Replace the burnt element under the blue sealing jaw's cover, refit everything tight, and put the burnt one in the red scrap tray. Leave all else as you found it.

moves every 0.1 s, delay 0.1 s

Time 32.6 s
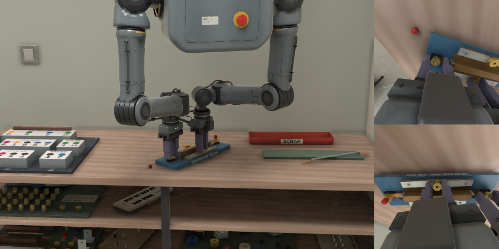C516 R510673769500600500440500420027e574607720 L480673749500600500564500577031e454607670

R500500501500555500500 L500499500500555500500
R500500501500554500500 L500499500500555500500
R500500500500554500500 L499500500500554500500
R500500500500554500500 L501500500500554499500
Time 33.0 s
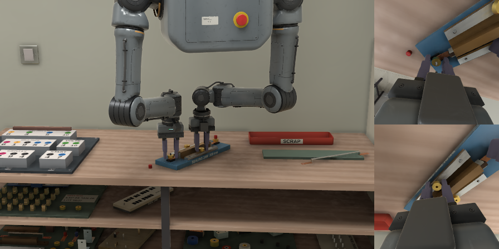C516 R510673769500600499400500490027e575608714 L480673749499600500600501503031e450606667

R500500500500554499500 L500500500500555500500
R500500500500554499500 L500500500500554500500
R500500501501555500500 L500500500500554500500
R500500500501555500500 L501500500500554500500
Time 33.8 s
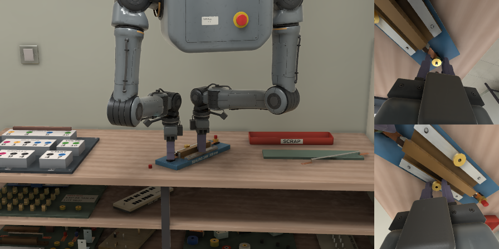C516 R510673769500600500500500600027e577608709 L480673749499600501495501400031e449606665

R500500500500554500500 L500500500499555500500
R500500501500554500500 L500500500500554499500
R499500500500554500500 L500500500500554499500
R500500500500555500500e489500504 L500500500500554500500
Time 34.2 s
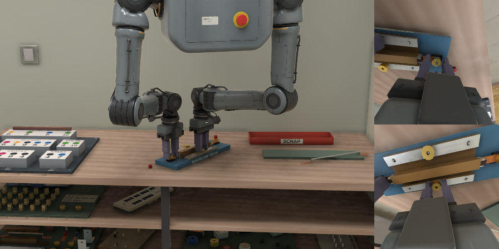C516 R510673769500600500573500568027e575608709 L480673749500600500423500437031e449606668

R501500500500555500500 L501500500500554500500e500501509
R500499500500550500473 L500500501500551500469
R500500500500533499500 L500500500500533500500
R500500501500514499500 L500500500500514500500
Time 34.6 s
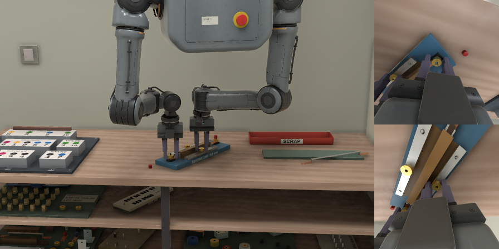C516 R510673769500600500600500498027e570607710 L480673749500600501400500508031e449607672

R500500500
hold
R500500500500500500500
hold
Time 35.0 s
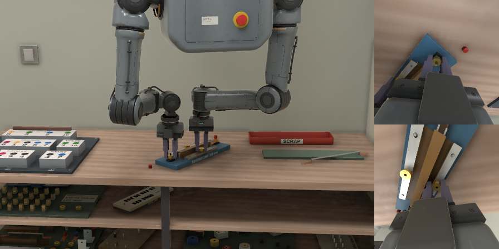C516 R510673769500600500600500491022e570607711 L480673749500600501401500515022e449607673

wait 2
R500500500500477500500 L500500499499477500500
R500500500500453500500 L501500499499454500500
R500500500500445500500 L501500499500445500500
R501500500500445500500 L501500499500444500500
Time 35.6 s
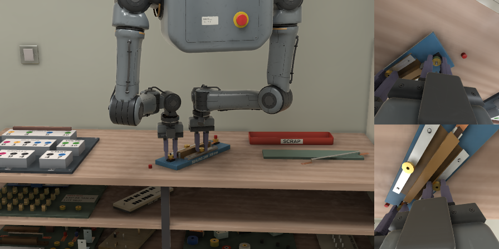C516 R510673769500600500597500525022e572608710 L480673749500600501402500481022e449607671

R501500500500445500500 L501500499500444499500
R501500500500445500500 L501500500500444499500
R501500500500445500500 L501500500500444499500
R501500500500445500500 L501500500500444499500
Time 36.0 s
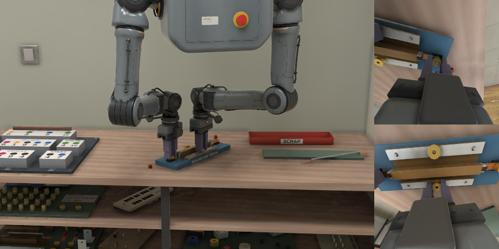C516 R510673769500600500546500589022e576608709 L480673749500600500448500415022e449606667

R501500500500445500500 L501500500500444499500
R501500501500445500500 L501500500500444500500
R501500501500445500500 L501500500500444500500
R501500501500445500500 L501500501500444499500
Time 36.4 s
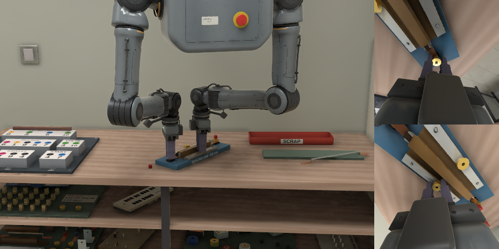C516 R510673769500600500465500594022e577608709 L480673748499600500529500404022e449606665

R501500501500445500500 L501500501500445500500
R501500501501445500500 L501500501501445500500
R501500501501445500500 L501500501501445500500
R501500501500445500500 L501500501500445500500
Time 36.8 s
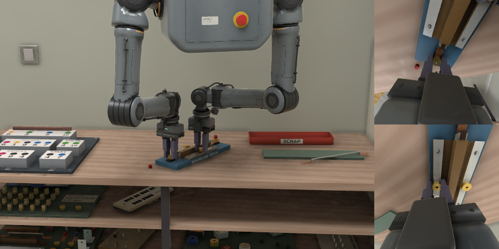C516 R510673769500600500407500537022e576608711 L480673748500600500590500457022e450606665

R500500501501445500500e498500508 L501500501500445500500
R500500501501445500500 L500500501501445500500
R500500501500445500500 L500500501501444500500e508502510
R500500501500445500510 L500500501500444500510
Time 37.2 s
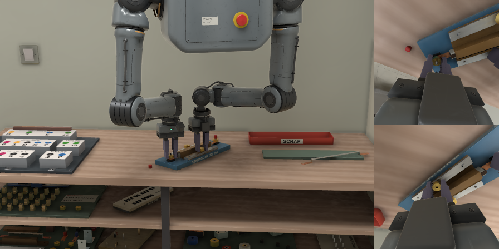C516 R510673769500600500410500456022e575608715 L480673748500600500592500538022e451606666

R500500501501445500505 L500500501500445500500
R500500501501453500500 L500500501500453500500
R500500501500491500500 L500500501500491500500
R500500501500532500500 L500500500500532500500
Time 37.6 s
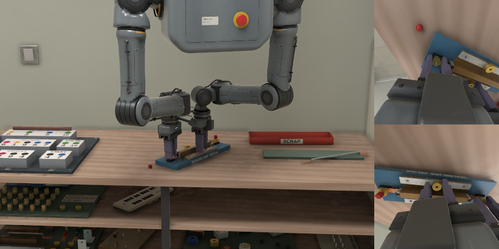C516 R510673769500600500468500405027e574607723 L480673749500600500537500593030e455607671

R499500499500552500500 L499501498500552500500
R500500500500555500500 L499500500500555500500
R500500500500555500500 L500499501501555500500
R500500500500555500500 L500500501500555500500
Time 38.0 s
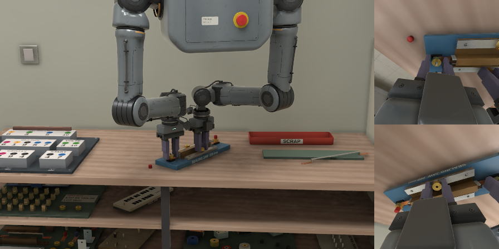C516 R510673769500600500418500442027e574608717 L480673748500600499585500553032e452607668

R500500499501554500500 L500501499500554500500
R500500500501554500500 L500500500500554500500
R500500501500554500500 L500500500500554500500
R500500500500555500500 L500500501500554500500
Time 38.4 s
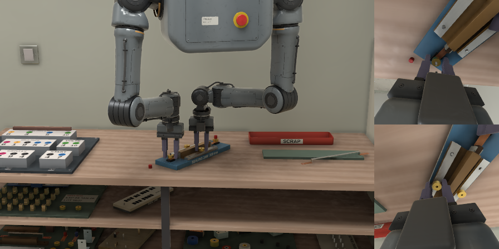C516 R510673769500600500402500521027e576608712 L480673749499600500596501473032e450606665

R500500500501554500500 L500500500500554499500
R500500500500554500500 L501500500500554499500
R500500500500555500500 L501500500500555500500
R499500500500554500500 L499499500500555500500
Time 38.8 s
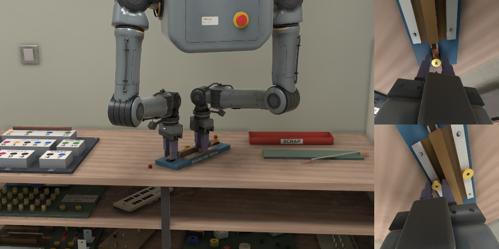C516 R510673769500600500450500587027e577608710 L480673749500600500545500411032e450606664

R500500501500554500500 L499500500500554500500
R500500500500554500500 L501500500500554500500
R500500500500554500500 L501500500500554500500
R500500501500554500500 L500500500500554500500
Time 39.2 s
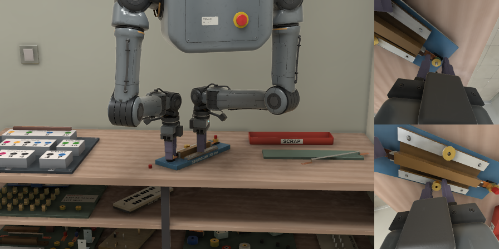C516 R510673769500600500530500595027e576608709 L480673749500600500464500407032e449606666

R500500500500554500500e491500504 L500500500500554500500
R500500500500554500500 L500500501500554500500
R500500500500554500500 L500500500499554500500
R500500500500551499473 L500500500499551500468
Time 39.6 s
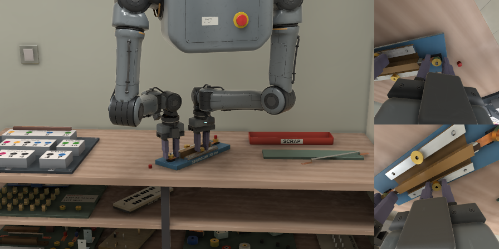C516 R510673769499600500591501542027e573608709 L480673749500600501407500463032e449607670

R500500500500534499500 L501500500500533500500
R500500500500514500500 L500500500500514500500
hold
hold
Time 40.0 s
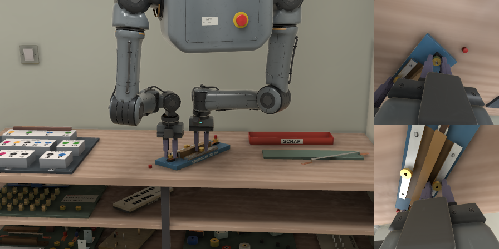C516 R510673769500600500600500492027e570608711 L480673749500600501401500514021e449607674

R500500500500500500500
hold
hold
hold
R500500500500477500500 L500500499500477499500
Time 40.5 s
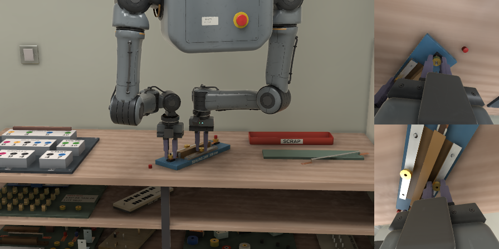C516 R510673769500600500600500491020e570608711 L480673749500600501401500514020e449607674

R500500500500454500500 L500500500500454499500
R500500500500445500500 L500500499500446499500
R500500500500444500500 L501500499500444499500
R501500500500444500500 L501500499500444499500
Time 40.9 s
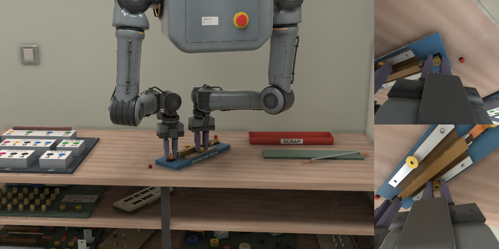C516 R510673769500600500590500544020e573608710 L480673749500600501408500462020e449607670

R501500500500444500500 L501500500500445499500
R501500500500444500500 L501500500500444499500
R501500500501444500500 L501500500500444499500
R501500500501445500500 L501500500500444499500
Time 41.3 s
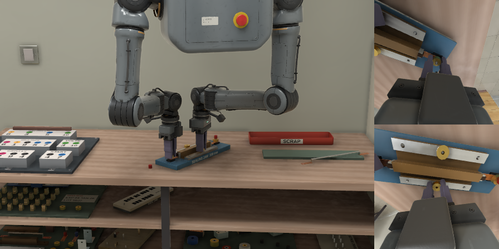C516 R510673769500600500527500596020e576608709 L480673749499600500467500406020e450606666

R501500500500445500500 L501500500501444500500
R501500500501445500500 L501500500501445500500
R501500501501444500500 L501500501501445500500
R501500501501445500500 L501500501501445500500
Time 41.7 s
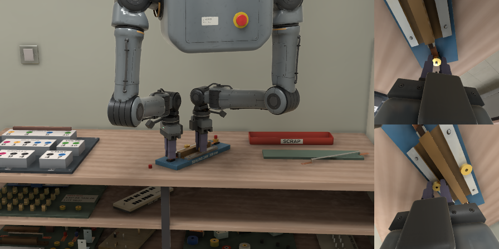C516 R510673769500600499447500585020e577608709 L480673748499600500549500413020e449606664

R501500501501445500500 L501500501501445500500
R501500501501445500500 L501500501501446500500
R500500501501445500500 L500500501501446500500
R500500501501444500500e499499508 L500500501501445500500e504501508
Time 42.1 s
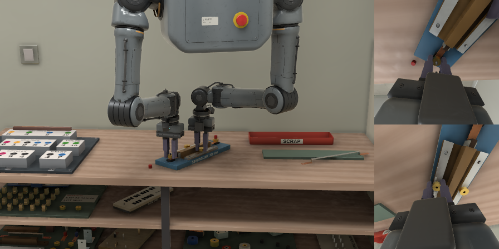C516 R510673769500600499402500517020e576608712 L480673748500600499597500477020e450606665

R500500501500445500500 L500500501500445500500
R500500501500445500500 L500500501500445500500
R500500501501445501510 L500500501500445501511
R499500500500445501506 L499500501500445501500
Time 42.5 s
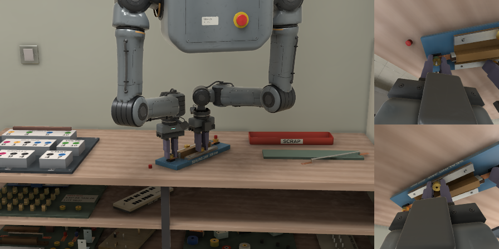C516 R510673769500600500421500438020e574608716 L480673748500600499582500557020e452607668

R499500500500452500500 L499500501500453500500
R499500500500491500500 L499500501500492500500
R501500500500533500500 L500501500500533501500
R500500499500552500500 L500501498500552501500
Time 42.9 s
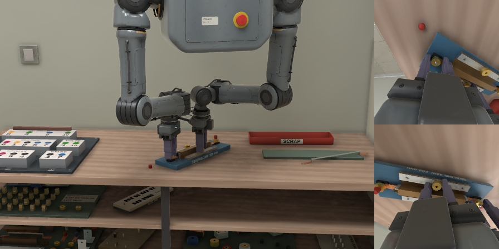C516 R510673769500600500465500406030e573607721 L480673749501600500541500591031e455607671

R499500499500555500500 L500500499500555500500
R499500501500555500500 L500499501500555499500
R500500500501554500500 L499500500500554500500
R500500500501554500500 L500500499500554500500
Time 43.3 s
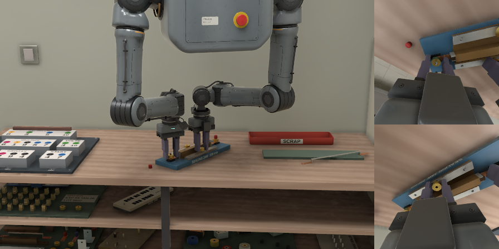C516 R510673769500600499408500461026e574608715 L480673749500600500594500534031e451607667

R500500500500554500500 L500500500500555500500
R500500500500554500500 L500500501500554500500
R500500500501554500500 L500500500500554500500
R501500500501554500500 L500500500500554499500
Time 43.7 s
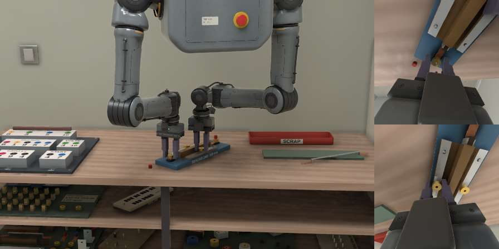C516 R510673769500600499409500541026e576608711 L480673749499600500588501453031e449606665

R500500500500554500500 L500500500500554499500
R499500500500554500500 L500500500500554500500
R499500500500555500500 L500500500500554500500
R500500500500555500500 L500500501500555500500
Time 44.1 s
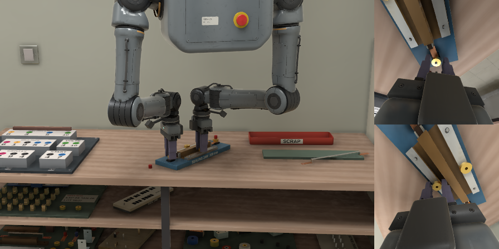C516 R510673769500600500468500595026e577608709 L480673748500600500526500403031e449606664

R500500501500554500500 L501500500500554500500
R500500501500554500500 L501500500500554500500
R500500501500554500500 L500500500500554500500
R500500500500554500500e492500504 L500500500500554500500
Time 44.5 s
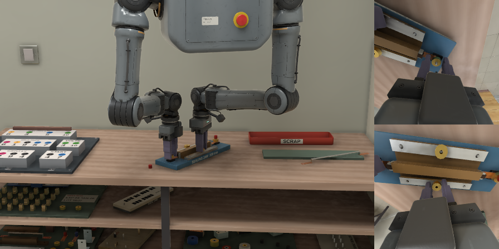C516 R510673769500600500549500587026e576608709 L480673749500600500446500416031e449606666

R500500500500554500500 L500500500500554500500
R500500500500554500500 L500500500499555500500
R501500500500551499474 L500500500499551500469
R501500500500533499500 L501500501500533500500
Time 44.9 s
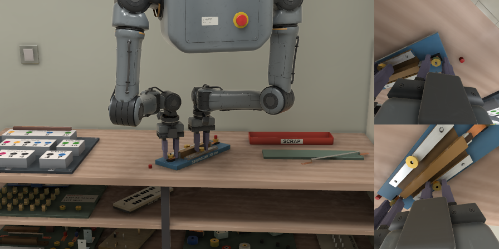C516 R510673769499600500597501523026e572608710 L480673748500600500401500484031e450607671

R499500500500514500500 L500500500500514500500
R500500500500504500500
hold
hold
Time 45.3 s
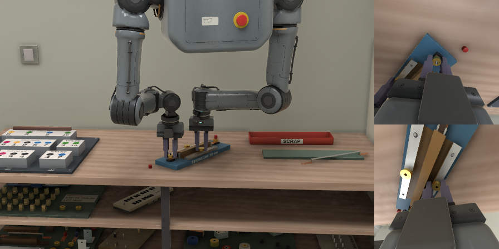C516 R510673769500600500600500491022e570608711 L480673749500600501401500515022e449607674

hold
hold
R500500500500477500500 L500500499499476499500
R500500500500453500500 L500500499499453499500
R500500500500445500500 L500500499500445499500
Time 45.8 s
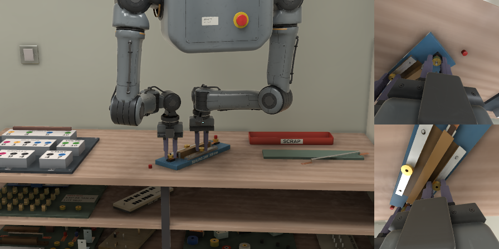C516 R510673769500600500599500515022e571608711 L480673749500600501400500491022e450607673

R500499500500444500500 L500499499500444499500
R500499500500445500500 L501499499500444499500
R500499500500445500500 L501499499500443499500
R500499500500444500500 L501499499500444499500
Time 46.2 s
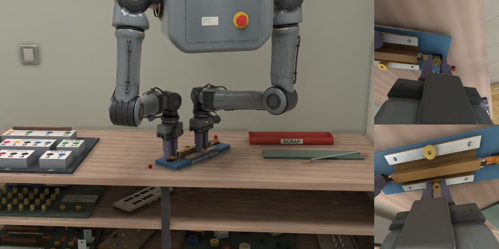C516 R510673769500600500556500583022e575608709 L480673749499600500439500421022e450607668

R500499500500445500500 L501499499500444499500
R500499500501446500500 L501499500500444499500
R500498500501445500500 L501498500501443500500
R500498500500445500500 L501498500501443500500
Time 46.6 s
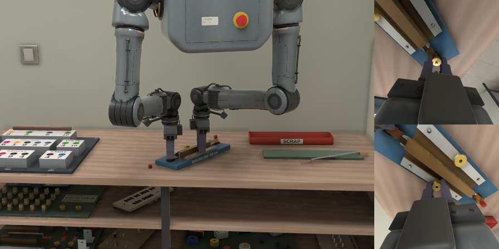C516 R510673769500600500475500597022e577608709 L480673748499600500518500402022e450606665

R500498500500445500500 L501498501501444500500
R500498500501445500500 L501498501501445500500
R500498500500445500500 L501498501501444500500
R500498500500446500500 L501498501501445500500
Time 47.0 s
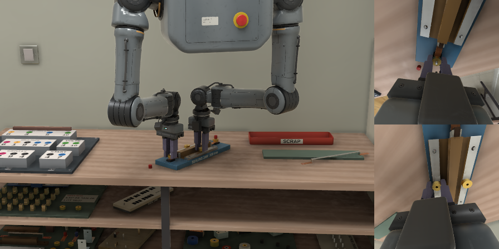C516 R510673769500600500411500546022e576608710 L480673748500600499585500448022e450606664

R500497500501445500500e498499505 L501497502501445500500
R500497500500445500500 L500497502501444500500
R500497500500445500500 L500497502501444501500e502501511
R500497501500445500500 L500497502500445501500
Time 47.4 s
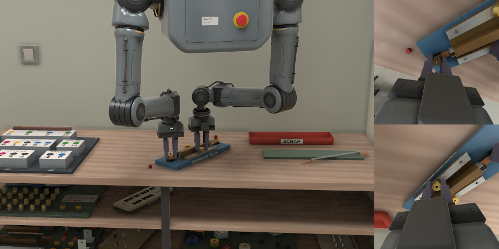C516 R510673769500600500406500465022e575608713 L480673748500600499596500529022e451606665

R500499501500446500500 L500498501500446500500
R500500500500446500500e494500511 L500499501501445500500
R501500500499449500500 L499500501500449501500
R500500500499468500500 L499500500500469500500
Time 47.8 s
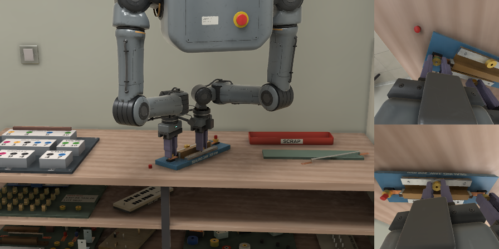C516 R510672769500600500462500407022e573607719 L480672748500600500543500590022e453607670

L500500501500489500500
L499500500
hold
hold
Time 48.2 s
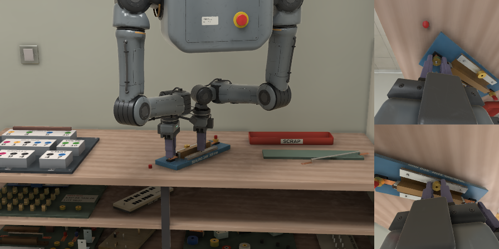C516 R510672769500600500480500402022e572607721 L480672748500600500526500597022e454607672

hold
R502491500500508500500e494501482 L499487500500503500500
R507484500500519500500e490502468 L497477498500510500500
R511488497500533500500e499502470 L492482492500528500500
R518496498500544499500e511502478 L490492486500544500500
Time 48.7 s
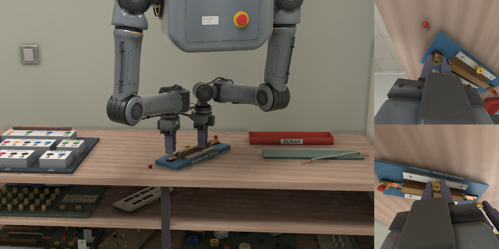C516 R511668769499600499467499406022e569607714 L480667748500600500532500595022e446607674

R521501497500549499500e518501483 L490499483500552500500
R519503497501550500500e521500486 L487504484500554500500
R518507499501550500500e523500489 L486509485500554500500
R518512499500548500500 L487515486500551500500
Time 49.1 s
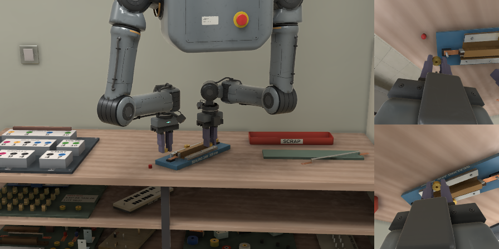C516 R519668768500600500413500450022e575607705 L474666742500600500587500548022e442605663

R515521498500539500500 L490525489500541500500
R510528499500528500500 L493533492500530501500
R507525500500515500500 L497529495500516500500
R502517501500505500510 L498520498500505500510
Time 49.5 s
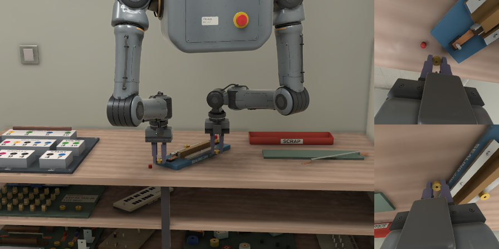C516 R525677767500600499400500508022e585607705 L470676737500600499599500488022e451603652

R500508500500500500509 L500510500501500500509
hold
hold
hold
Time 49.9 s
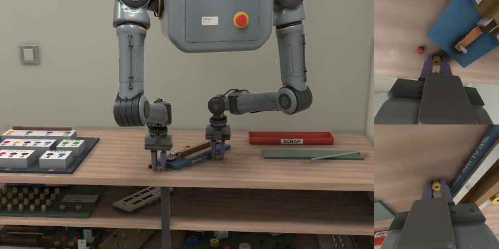C516 R526681767500600500401500512022e587607707 L470681736500600500599500483026e455602652

R499500500
hold
hold
hold
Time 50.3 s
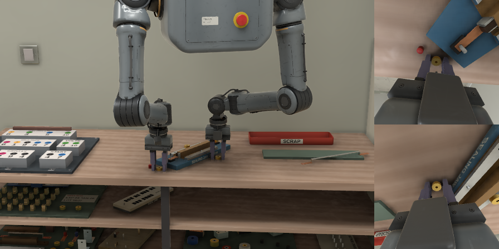C516 R526681767500600499401500512031e587607707 L470681736500600500599500483031e455603652

R500489500 L500487500
R500476501501502500497 L501474502500502500496
R499468507501510500500 L505469512500512500500
R500466516500520500500 L512469524499525500500
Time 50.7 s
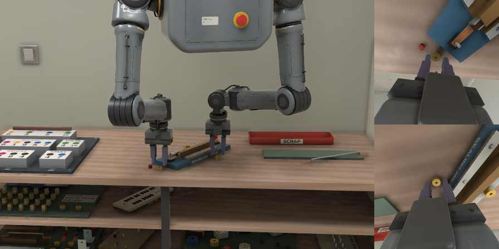C516 R526674767500600500401500515031e585607704 L470674737500600500598500480031e451602652

R500470527500533500500 L519475536500536500500
R499478534500543500500 L523484542500543500500
R500485536500546500500 L526490544500547500500
R500490536500547500500 L526493546500548500500
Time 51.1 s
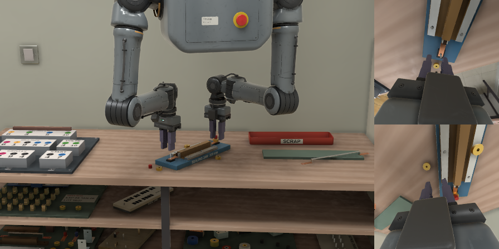C516 R526663779500600500423500563028e575608704 L479665753499600500571501430027e448606666

R499494535500547500500 L526496546500547500500
R499497535500547500500 L526498545500547499500
R499500535500545500500 L524500542500545499500
R499503531500541500500 L521503537500539500500
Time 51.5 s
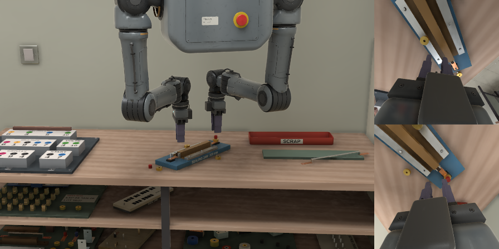C516 R525661795499600500484500599028e571608715 L490663773500600500507500400027e457608685

R499506520500527500500 L513506524500525500500
R500507508500512500500 L506507511500512500500
R500506500 L502506501
hold
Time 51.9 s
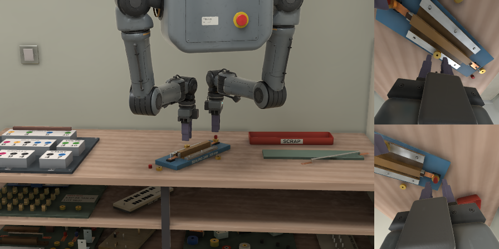C516 R525663802500600500518501598028e568607723 L495666782499600500474500403027e462606698

L500500500
hold
R500500500
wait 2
R500506498 L500512499
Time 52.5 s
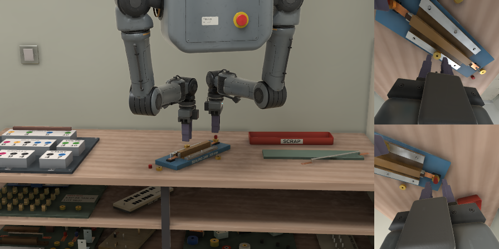C516 R525663802500600500517500598028e568607723 L496666782500600500475500403027e462606698

R501512497500501499500 L501523498500501499500
R501514497 L500522498
R500512499 L500516500
R500509500 L500512501
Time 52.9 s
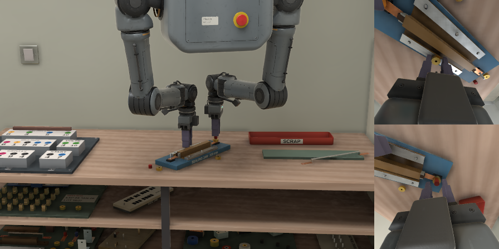C516 R526667801500600500518500598028e569607723 L496673781500600500474500404027e461606699

R500506500 L500510501
R500503501 L500511501
hold
hold
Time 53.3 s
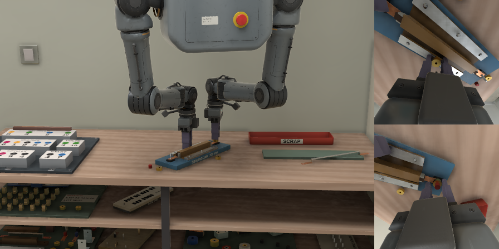C516 R525671801500600500518500598028e569606723 L496674781500600500474500404027e461605699

R501499501500500500472
hold
hold
hold
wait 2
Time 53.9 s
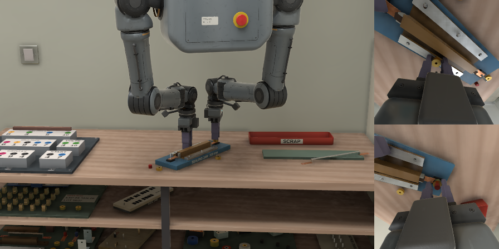C516 R525671801500600500518500598018e569607723 L496674781500600500474500404027e461606699

hold
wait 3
R501496499
R501492499
R501487499
